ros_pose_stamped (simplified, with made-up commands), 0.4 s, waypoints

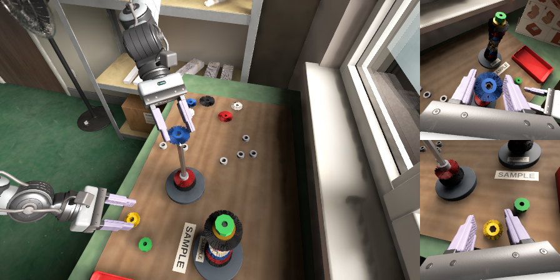R 250 -159 59, 66 38 -65, 50 -86 0, 53. L 337 1 267, 60 -48 -64, -62 -78 0, 49. Base. Camera 516 -263 615, -23 60 -77, 92 38 2
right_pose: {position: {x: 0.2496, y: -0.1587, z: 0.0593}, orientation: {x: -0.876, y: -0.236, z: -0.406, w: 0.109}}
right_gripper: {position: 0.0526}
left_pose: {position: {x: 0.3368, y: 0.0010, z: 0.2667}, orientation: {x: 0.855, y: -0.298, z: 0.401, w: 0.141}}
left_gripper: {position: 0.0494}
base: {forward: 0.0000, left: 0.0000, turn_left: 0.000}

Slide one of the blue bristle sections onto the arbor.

right_pose: {position: {x: 0.2497, y: -0.1589, z: 0.0593}, orientation: {x: -0.876, y: -0.236, z: -0.406, w: 0.109}}
left_pose: {position: {x: 0.3395, y: -0.0030, z: 0.1624}, orientation: {x: 0.848, y: -0.319, z: 0.396, w: 0.146}}
left_gripper: {position: 0.0395}
base: {forward: 0.0001, left: 0.0000, turn_left: 0.000}
